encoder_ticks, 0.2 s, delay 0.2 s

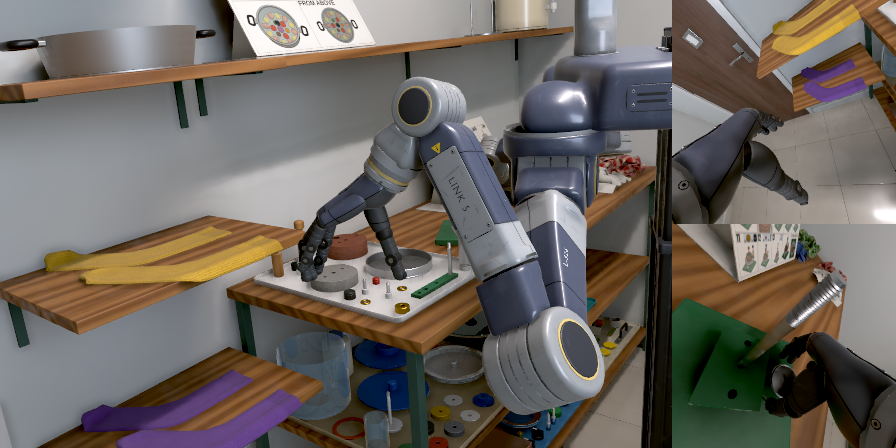R joints 104 77 -98 81 40 -76 88, 268 -690 59, 0 0 -100, -18 -98 0, 64, tips 15 7 124, 23 86 126, 6 86 125, -10 41 65, -22 40 59. L joints -92 -66 144 127 82 -113 20, 322 350 283, 0 0 -100, -100 0 0, 96, tips 15 12 123, 21 -106 124, 4 -106 125, -13 -107 122, -28 -104 102. Torso joints 559. Base. Camera 42 1071 567, 37 -89 -27, -93 -36 -9
3232,2918,935,2974,2504,1178,3046,64,15,7,124,23,86,126,6,86,125,-10,41,65,-22,40,59,998,1294,3686,3497,2979,761,2277,96,15,12,123,21,-106,124,4,-106,125,-13,-107,122,-28,-104,102,559,0,0,2048

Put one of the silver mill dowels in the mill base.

3237,2958,955,2995,2542,1155,3030,64,15,7,124,23,86,126,6,87,125,-10,40,65,-21,39,60,998,1293,3687,3497,2979,761,2278,96,15,12,123,21,-106,124,4,-106,125,-13,-107,122,-28,-104,102,558,0,0,2048
